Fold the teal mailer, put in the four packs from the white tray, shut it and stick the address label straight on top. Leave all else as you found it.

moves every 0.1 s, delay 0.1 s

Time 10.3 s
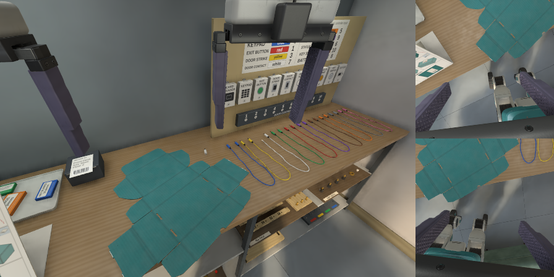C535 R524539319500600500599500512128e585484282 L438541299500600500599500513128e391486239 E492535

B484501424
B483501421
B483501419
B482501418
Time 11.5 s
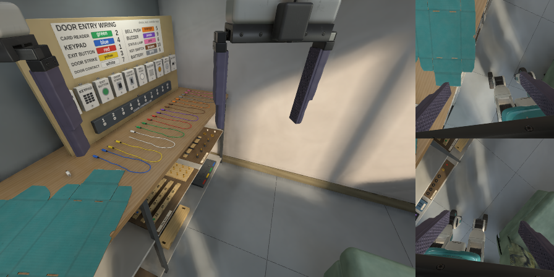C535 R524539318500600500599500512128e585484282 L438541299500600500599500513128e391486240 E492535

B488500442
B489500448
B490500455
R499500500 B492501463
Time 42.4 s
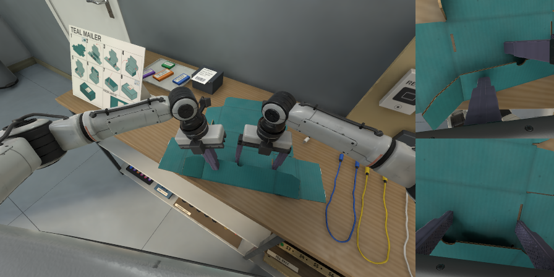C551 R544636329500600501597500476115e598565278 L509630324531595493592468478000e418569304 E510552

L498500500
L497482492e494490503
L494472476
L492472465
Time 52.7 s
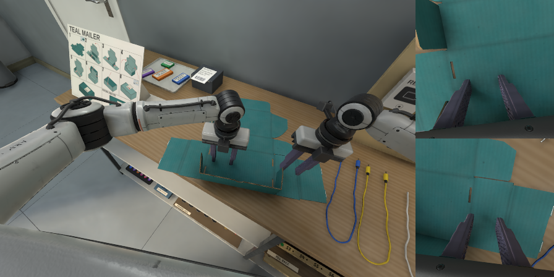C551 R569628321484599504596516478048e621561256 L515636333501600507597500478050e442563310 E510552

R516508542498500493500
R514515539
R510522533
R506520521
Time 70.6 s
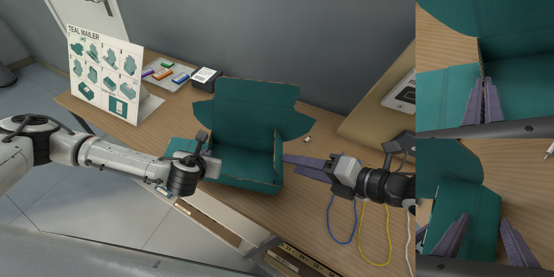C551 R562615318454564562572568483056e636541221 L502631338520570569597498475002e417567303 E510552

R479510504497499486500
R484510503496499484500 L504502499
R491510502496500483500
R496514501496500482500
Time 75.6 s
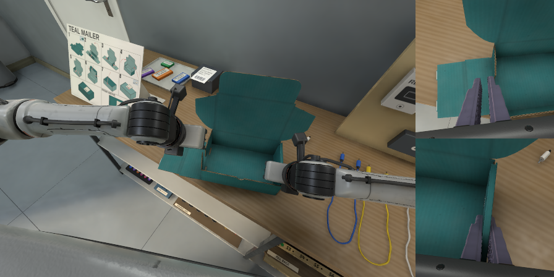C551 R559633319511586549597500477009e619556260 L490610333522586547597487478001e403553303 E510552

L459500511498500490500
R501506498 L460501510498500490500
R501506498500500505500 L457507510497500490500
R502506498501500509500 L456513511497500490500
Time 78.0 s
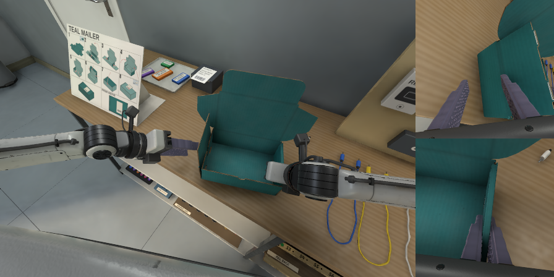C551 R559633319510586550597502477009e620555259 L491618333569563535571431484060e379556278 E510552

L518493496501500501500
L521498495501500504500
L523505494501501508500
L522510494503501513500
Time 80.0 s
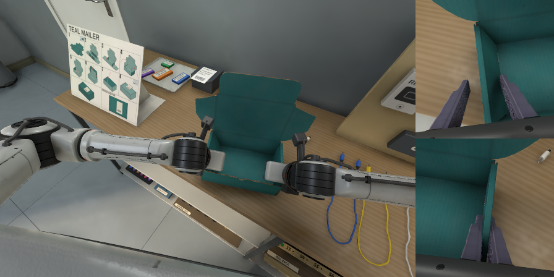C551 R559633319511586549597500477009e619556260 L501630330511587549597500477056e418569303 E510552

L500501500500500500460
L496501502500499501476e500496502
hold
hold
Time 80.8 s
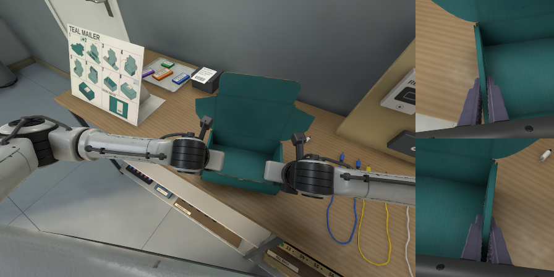C551 R558634319511587548597500477009e619556261 L501630331512586550597499477010e418568303 E510552

L500522499499500501497
L500522499
L500519499499499501503
hold
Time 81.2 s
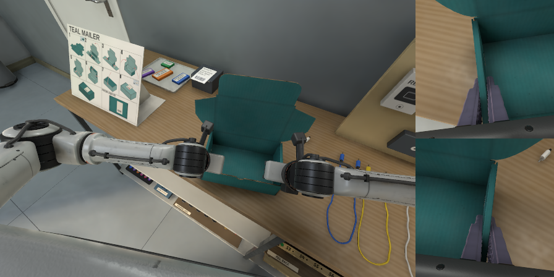C551 R558634319511587548597500477009e619556261 L501633331512586550597500477009e418570303 E510552

L500514499499499500497
hold
L499513500499499500494
L500509501
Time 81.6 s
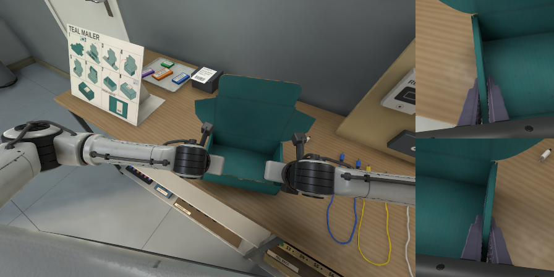C551 R558633319511587548597500477009e619556261 L501634330512586549597500477010e418571302 E510552

hold
hold
R501497500 L500498501
R501488501 L501488501
R500479502500500500500 L500478502
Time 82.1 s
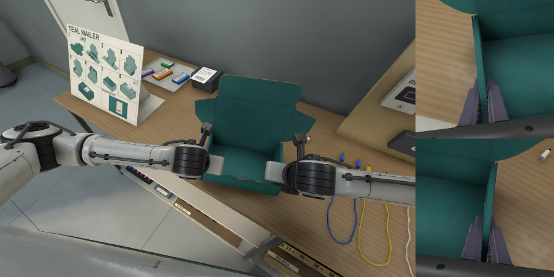C551 R558632319511587548597500477009e619555260 L501633330512586549597499478009e418570301 E510552

R499477500 L500475500e501488507
R500477500 L500476500e501489506
R500478501 L501479501e501490505
R500486501 L500486500
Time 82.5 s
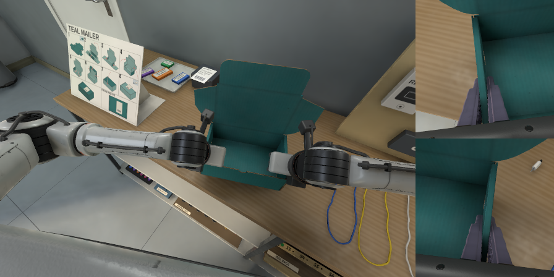C551 R558623319511587548597500477009e620551260 L501623330512586549597500478009e418567304 E510552

hold
R500500500
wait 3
R499500499
R499499499 L500501499
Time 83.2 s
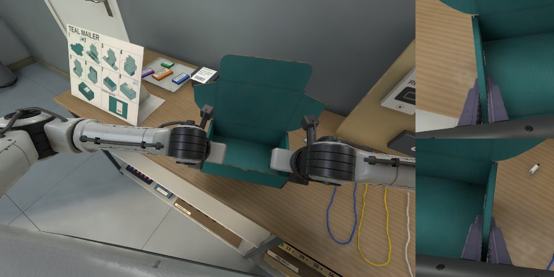C551 R558620319511587548597500477009e621550261 L501621330512586549597500478009e418565305 E510552

hold
hold
L500500500
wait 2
B499500496
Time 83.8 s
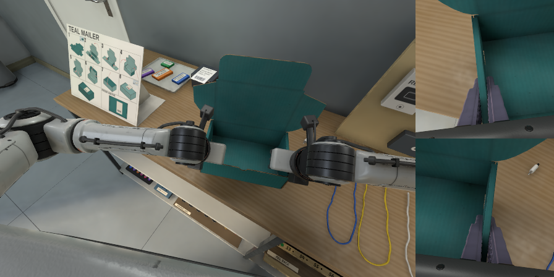C551 R558620319511587548597500477009e620550261 L501621330512586549597500478009e418565304 E510552

B499500490
R500499499 B498500484
B497500479
B496500474
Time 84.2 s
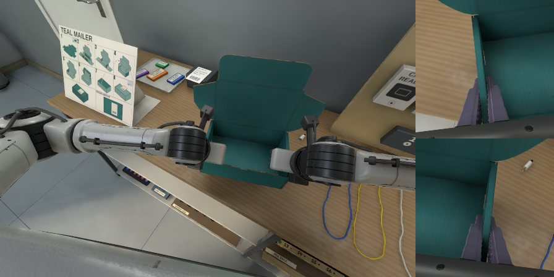C551 R558620319511587548597500477009e620549262 L501621330512586549597499478009e417565304 E510552

B495500469
R500500500 L501500500 B495500463
B494500458
B493501453
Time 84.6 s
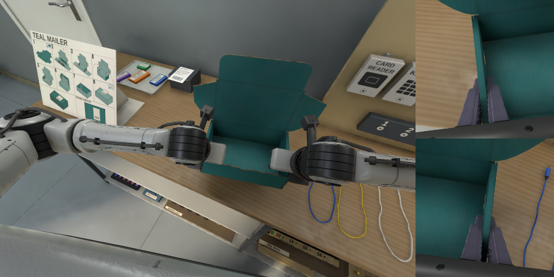C551 R558620319511587548597500477009e620549263 L501621330512586549597500478009e417565303 E510552

R500500499 B492501449
B492500444
B492500440
B491501436
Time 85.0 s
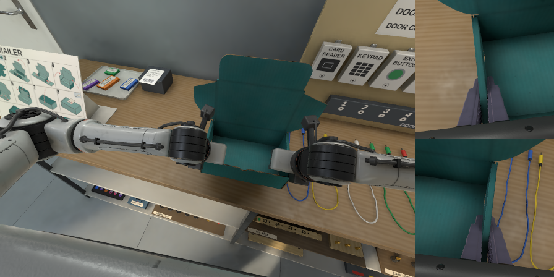C551 R559620319511587548597500477009e620550264 L501621330512586549597500477009e416565303 E510552

L500500500 B490501432
R499499499500500500500 L500500500 B489501429
B489500426
R500500500 B489500424
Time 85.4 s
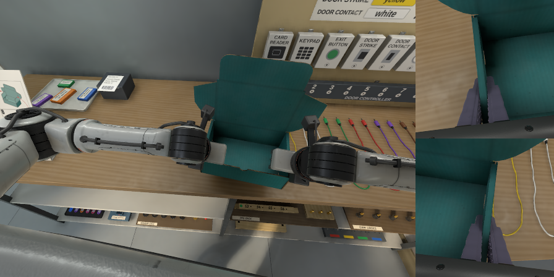C551 R559620318511587548597500477009e619549264 L501621330512586549597500477009e416565303 E510552

L500500500500499500495 B489501421
B488501419
L500500500 B488501417
B488501416
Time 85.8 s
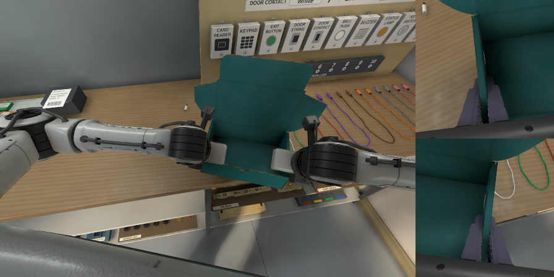C551 R559620319511587548597500477009e619549265 L501621330512586549597500477009e416565303 E510552

B488501415
B488501415
B487501415
B487501415
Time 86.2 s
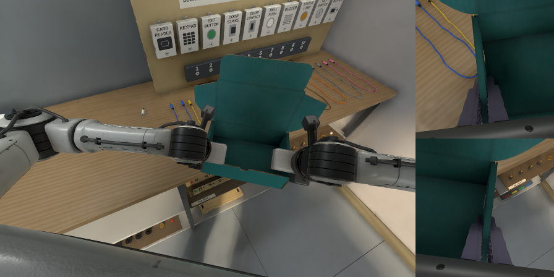C551 R559620319511587548597500477009e619549265 L501621330512586549597500477009e416565303 E510552

B488501415
B488501416
B488501418
B488501420
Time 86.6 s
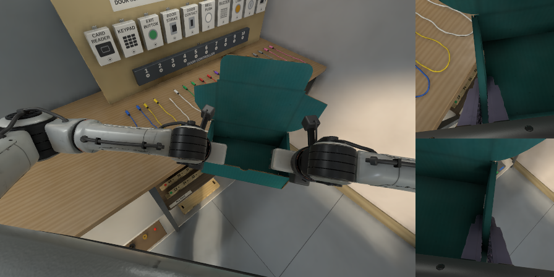C552 R559620318511587548597500477009e619549265 L501621330512587549597500477009e416565303 E510552

B489501421
B489501424
B490501427
B490500430
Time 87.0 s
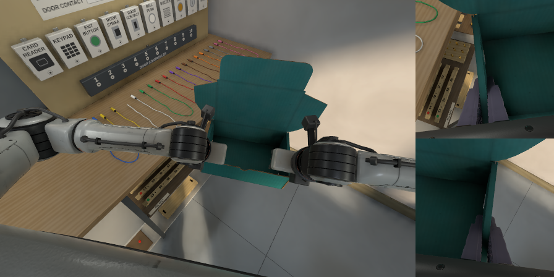C551 R559620319511587548597500477009e619549264 L501621330512586549597500477009e416565303 E510552

B490500433
L500500500 B491500437
B491501441
B492501445
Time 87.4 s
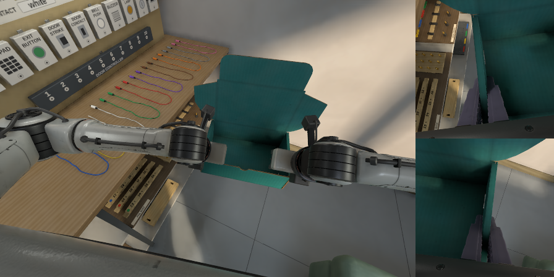C551 R559620319511587548597500477009e620550264 L501621330512586549597500477009e416565303 E510552

R499499500 B493501449
B494500454
B494500459
L499500500 B494500464
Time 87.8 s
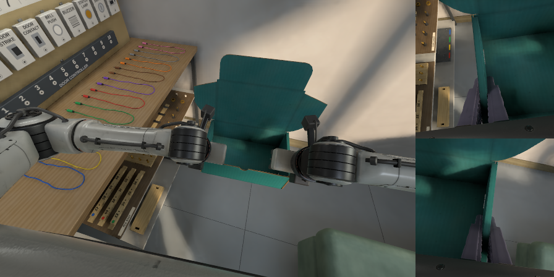C551 R559620319511587548597500477009e620549262 L501621330512586549597500477009e417565304 E510552

B495500469
B497500475
R499500501 B498500481
B498500486
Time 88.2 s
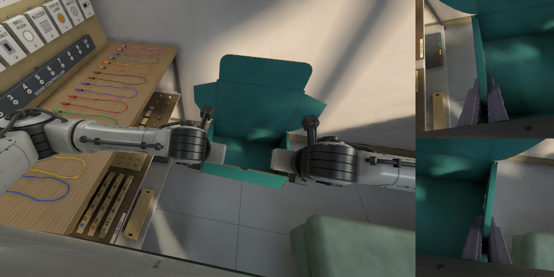C551 R558620319511587548597500477009e620549261 L501621330512586549597499478009e418565304 E510552

L499500500 B498500491
hold
B495500500
B486500501
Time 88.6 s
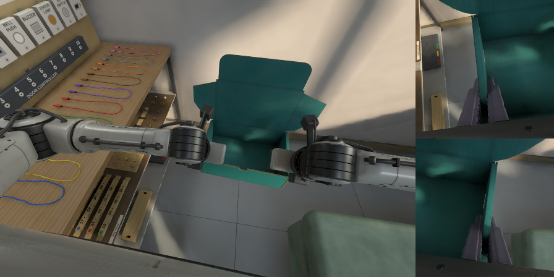C551 R558620319511587548597500477009e620550261 L501621330512586549597499478009e418565305 E510552

B476500500
B467500500
B459500501
B452500501
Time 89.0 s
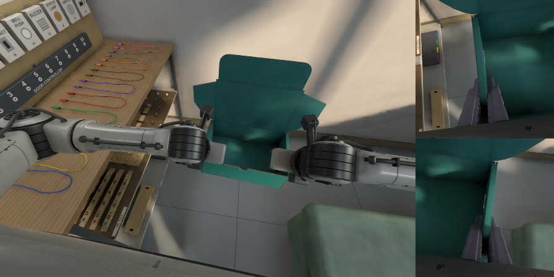C552 R558620319511587548597500477009e621549263 L501621330512587549597499478009e418565306 E510552

B446500501
B440500501
L500500500 B436500501
B433500501
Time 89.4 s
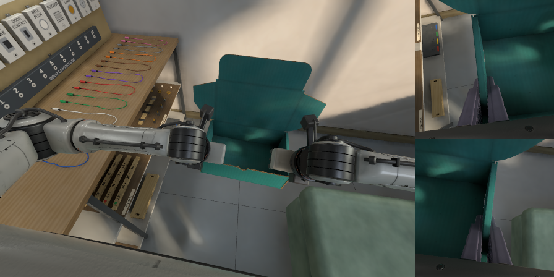C552 R558620319511587548597500477009e621549264 L501621330512587549597499478009e419565308 E510552

B432500502
B432500502
B433500501
B434500501
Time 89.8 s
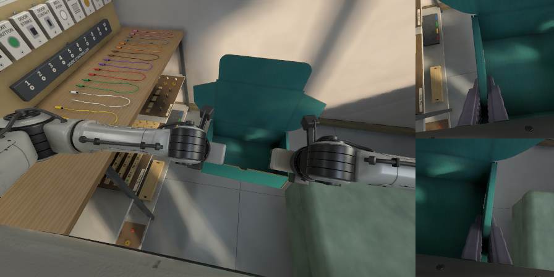C551 R558620319511587548597500477009e621550264 L501621330512586549597499478009e419565308 E510552

B438500501
B443500501
B449500501
B455500501
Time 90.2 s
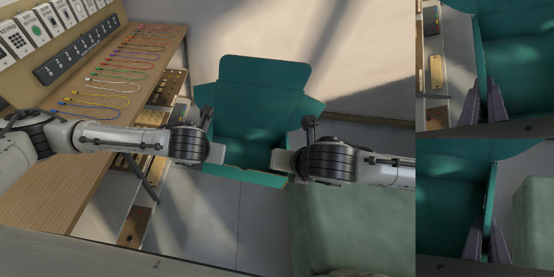C551 R558620319511587548597500477009e621550264 L501621330512586549597499478009e419565307 E510552

B463500501
B471500501
B481500500
B490500500
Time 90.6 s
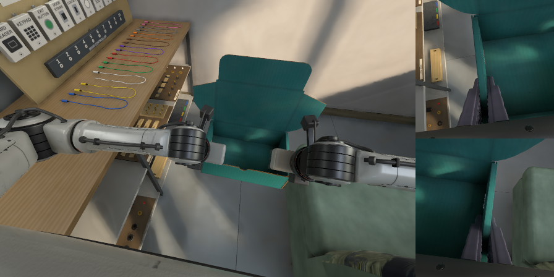C551 R558620319511587548597500477009e621550262 L501621330512586549597499478009e418565306 E510552

B497500502
B499500510
B498500520
R499499500 L499500500501499500500 B496499530
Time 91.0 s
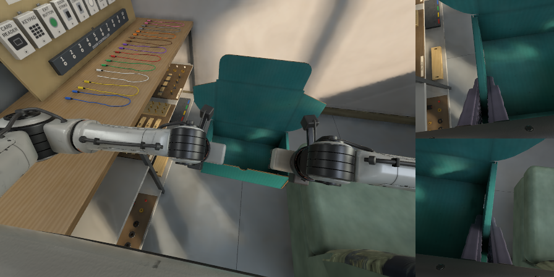C552 R558620319511587548597500477009e621550260 L501621330512587549597499478009e419565305 E510552

R498499500 B495499540
B494500549
L499500500 B493500557
B492500564
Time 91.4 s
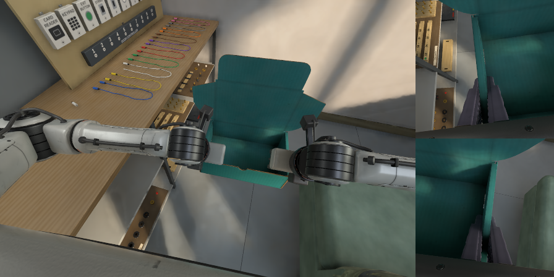C551 R558620319511587548597500477009e621550258 L500621330512586549598499478009e420565306 E510552

B491500570
B491499575
R499499500 B490499578
B490499579
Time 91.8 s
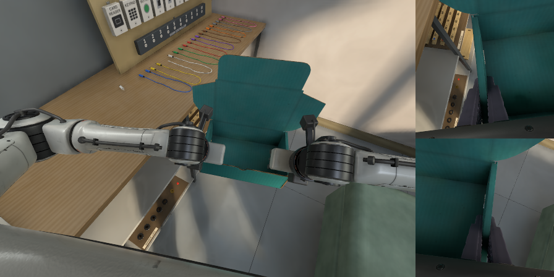C551 R558620319511587548597500477009e622550258 L500621330512586549598499478009e420565307 E510552

B491499579
B491499578
B491500575
B491500571
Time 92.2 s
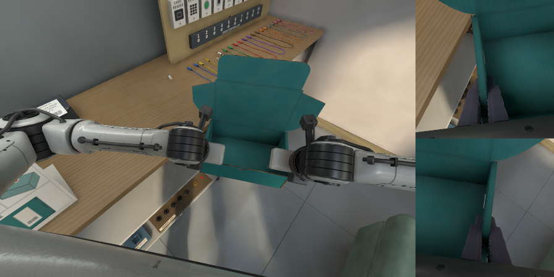C551 R558620319511587548597500477009e621550258 L500621330512586549598499478009e420565307 E510552

B492500566
B493499559
B494499551
B495500543
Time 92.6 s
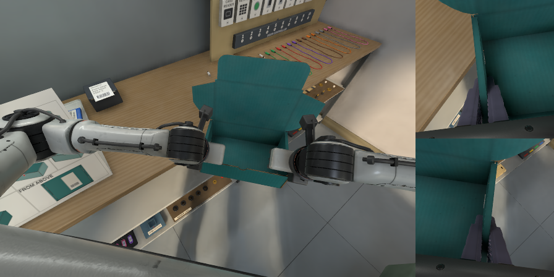C551 R558620319511587548597500477009e621550259 L500621330512586549598499478009e419565306 E510552

R500500499 B496500533
L501500500 B497500523
R501500499 B499500513
L502500500
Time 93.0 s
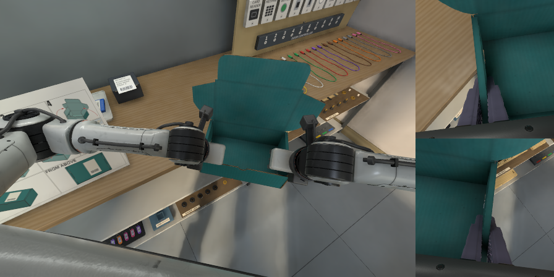C551 R558620319511587548597500477009e620550261 L500621330512586549597499478009e418565305 E510552

R500500500 L501500501
R500500500
hold
hold
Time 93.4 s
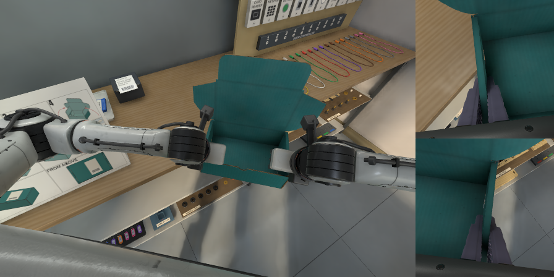C551 R558620319511587548597500477009e620550261 L501621330512586549597499478009e418565304 E510552

R500500500 L500500500
B507500508
B520500523
R499501502 B535501540
L499502503 B547502553
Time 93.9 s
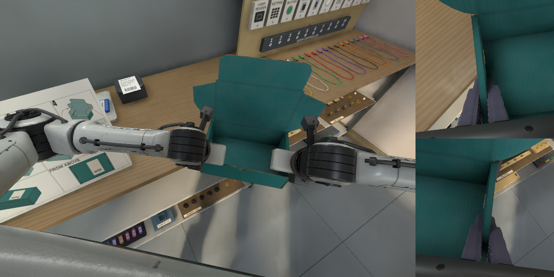C551 R558620319511587549597500477009e620550262 L501621330512586550598500478009e418566305 E510552

B555503562
L499500501 B558504565
R499500500500500500500 B555503563
R499499500 L499500500 B548503555
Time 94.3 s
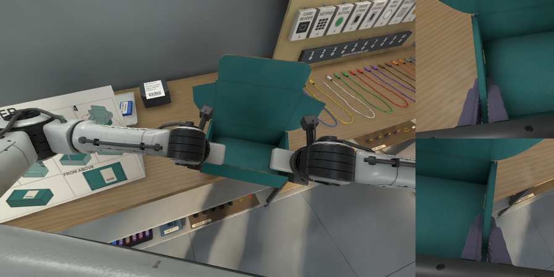C551 R558620319511587548597500477009e620550261 L500621330512586549598499478009e418565304 E510552

B537502543
B523501527
R501499498 L501499498 B509500510
L502499498
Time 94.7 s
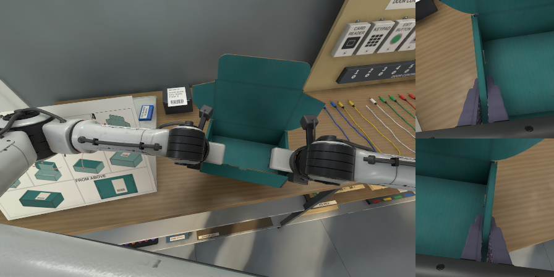C552 R558620319511587548597500477009e620549260 L500621329512586549598499478009e418565303 E510552

hold
R499500499500501500500
R499500500
hold
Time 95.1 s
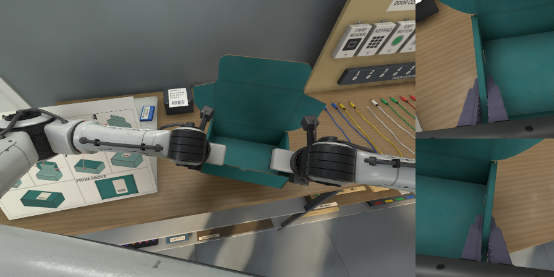C551 R558620319511587548597500477009e620550261 L501621330512586549597500478009e418565304 E510552

hold
R511502511 L512502514500500500500
R522506522500502500500 L523505527500501500500
R524509523 L525508529500501500500
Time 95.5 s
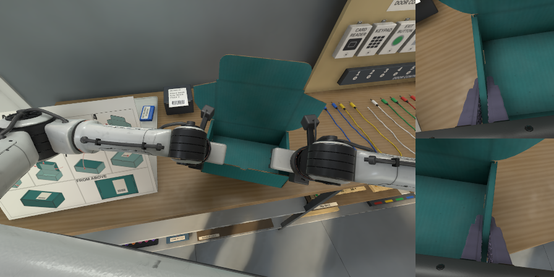C551 R560620321512587548597500477009e621550260 L503622332512586549597499477009e420566305 E510552

R519510519501502500500 L520510524501501500500
R512512512501502500500 L513512517501501500500
R507514508 L508514510
R504517504 L504518505
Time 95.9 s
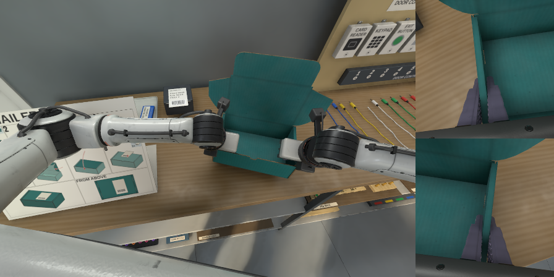C551 R569625329513587548596500473009e622550258 L511626342514586549596500474009e427566306 E510552

R501519500500501500500 L502519501e502505498
R499516499 L500516500
R499511500500500500519 L500511500500500500519
R500506500e499499502 L500505500
